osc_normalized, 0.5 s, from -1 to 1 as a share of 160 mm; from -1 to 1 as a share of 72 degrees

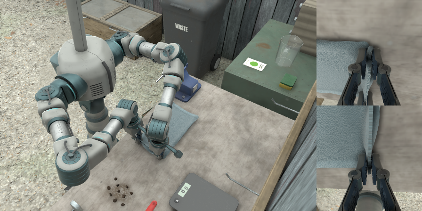R 326 -77 21, 10 12 -99, -13 -98 -13, 6. L 450 -98 20, -5 15 -99, -13 -98 -15, 8. Base. Camera 782 -669 1001, -36 60 -72, 86 51 0

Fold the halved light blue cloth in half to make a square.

[0.015, 0.170, 0.328, -0.031, 0.007, 0.000, 0.90, 0.012, 0.171, 0.320, -0.035, 0.004, 0.001, 0.87, 0.000, 0.000, 0.000]
